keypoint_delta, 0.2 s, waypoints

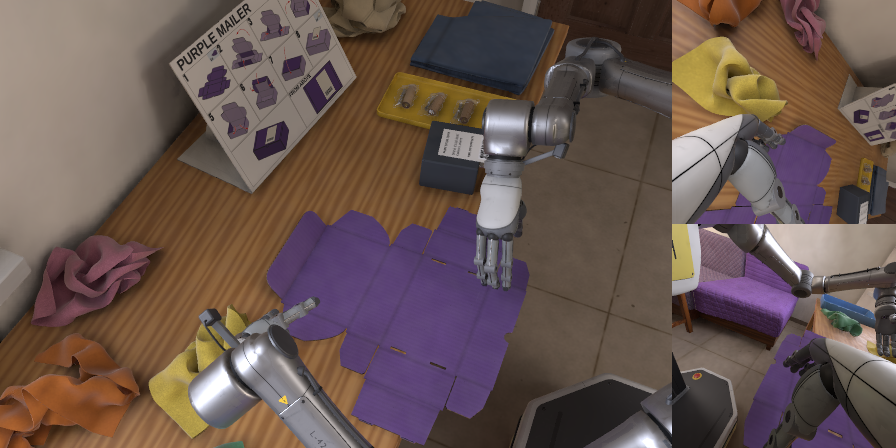R 298 981 739, 26 96 -13, -43 0 -90, 104, tips 9 -10 133, 25 113 135, 6 113 135, -12 113 131. L -77 928 596, 63 16 76, 49 -84 -23, 104, tips 9 10 133, 25 -109 136, 6 -112 135, -11 -113 132. Base. Camera 1832, -1 77 64, 100 1 0

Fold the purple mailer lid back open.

R524529495510495497512495496t500500500i500500500r500500500 L518516484461471528495481512t500500500i500497499m500500500r500501500 B500500500
